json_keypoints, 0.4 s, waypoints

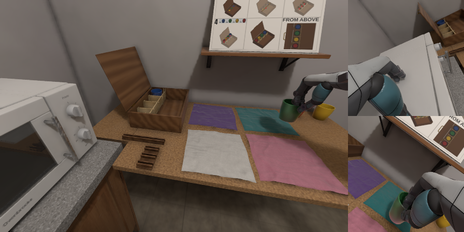R 603 -578 1085, 21 -6 -98, 95 -24 22, 0, tips 22 52 152, 29 71 154, 6 75 154. L 495 428 1213, 0 0 -100, -100 0 0, 119, tips 21 14 152, 30 -130 154, 6 -130 154. Base. Head -12 31. Camera 247 -18 1328, 84 -17 -52, -20 -98 0
{"right": {"points": [577.9, -570.3, 1202.2, 593.4, -575.1, 1082.9, 612.6, -580.0, 1087.3], "thumb": [21.7, 52.3, 151.8], "index": [28.8, 71.1, 153.8], "middle": [6.0, 74.8, 153.9]}, "left": {"points": [494.8, 427.6, 1333.1, 425.2, 427.7, 1213.1, 564.2, 427.7, 1213.1], "thumb": [21.4, 13.5, 151.9], "index": [29.9, -129.6, 153.6], "middle": [5.8, -130.1, 154.5]}, "base": [0.0, 0.0, 0.000], "head": [-0.202, 0.549]}

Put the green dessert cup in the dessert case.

{"right": {"points": [646.7, -432.6, 1205.5, 664.4, -434.2, 1086.4, 683.8, -436.2, 1091.0], "thumb": [22.7, 69.3, 144.8], "index": [28.9, 58.1, 148.9], "middle": [6.0, 67.5, 150.6]}, "left": {"points": [494.8, 427.8, 1333.0, 425.3, 427.8, 1213.0, 564.3, 427.8, 1213.0]}, "base": [0.1, -0.1, 0.000], "head": [-0.201, 0.550]}
